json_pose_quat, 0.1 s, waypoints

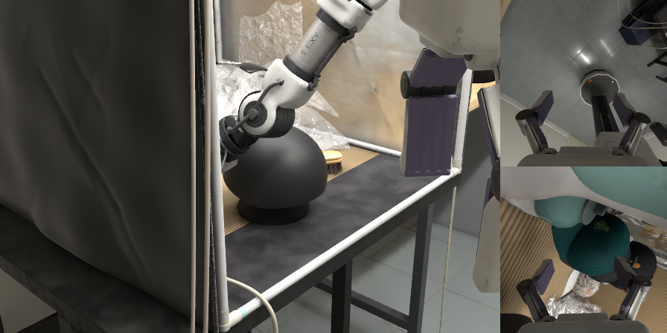R 789 -437 857, 78 -27 -57, 62 13 78, 96. L 563 248 1132, 0 0 -100, 0 -100 0, 96. Camera 663 492 1266, -2 -92 -39, -100 3 -3
{"right": {"position": [0.789, -0.437, 0.857], "rotation": [0.417, 0.627, 0.626, 0.202], "gripper": 0.096}, "left": {"position": [0.563, 0.248, 1.132], "rotation": [0.000, -1.000, 0.000, 0.001], "gripper": 0.096}}

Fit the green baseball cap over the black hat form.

{"right": {"position": [0.813, -0.442, 0.853], "rotation": [0.413, 0.634, 0.623, 0.197]}, "left": {"position": [0.564, 0.247, 1.132]}}
